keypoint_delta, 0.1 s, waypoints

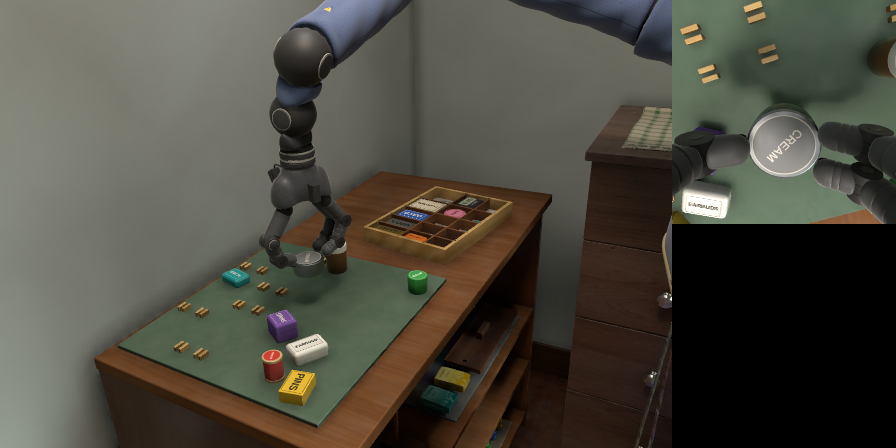R -84 491 973, 0 100 1, 80 -1 60, 48, tips 0 -36 160, 15 34 161, -15 33 160. Camera 597, -3 40 91, 100 7 0

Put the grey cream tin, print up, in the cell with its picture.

R531500546507501528502500473t500505498i500495499m500496499
